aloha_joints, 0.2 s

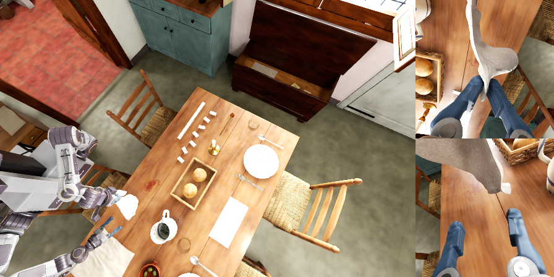R joints 126 31 19 117 -27 -15 -89, 369 -50 916, 10 86 -51, 99 -11 0, 56. L joints 157 6 45 98 51 -61 -96, 360 102 1068, 0 5 -100, -100 1 0, 2. Torso joints 419. Base. Camera 776 336 1927, -21 27 -94, 85 52 -5
[2.742, 0.099, 0.782, 1.712, 0.898, -1.072, -1.675, 0.03, 2.198, 0.536, 0.337, 2.048, -0.467, -0.259, -1.560, 0.78, 0.419, 0.000, 0.000, 0.000]

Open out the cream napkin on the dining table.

[2.759, 0.074, 0.758, 1.667, 0.902, -1.116, -1.708, 0.00, 2.096, 0.568, 0.368, 2.010, -0.551, -0.249, -1.594, 0.78, 0.419, 0.000, 0.000, 0.000]
